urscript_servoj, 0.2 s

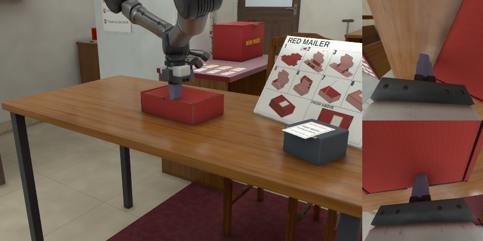R joints 7 28 -75 93 16 -68 56, 194 -113 888, 0 0 -100, 25 -97 0, 0. L joints 22 11 -85 77 -1 -72 9, 335 12 908, 39 10 -91, -89 -23 -41, 0. Torso joints 693. Base. Camera -450 -1162 1208, 51 80 -32, 84 -54 -1
servoj([0.1301, 0.4955, -1.3170, 1.6279, 0.2706, -1.1876, 0.9852]) # right
rq_move(255) # right
servoj([0.3870, 0.1988, -1.4904, 1.3505, -0.0120, -1.2555, 0.1545]) # left
rq_move(255) # left
set_torso([0.693])
set_base([0.000, 0.000, 0.0000])

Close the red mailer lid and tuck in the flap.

servoj([0.1311, 0.5054, -1.3164, 1.6525, 0.2672, -1.2073, 0.9861]) # right
rq_move(254) # right
servoj([0.3882, 0.1970, -1.4791, 1.3525, 0.0088, -1.2576, 0.1505]) # left
rq_move(254) # left
set_base([0.000, 0.000, 0.0003])
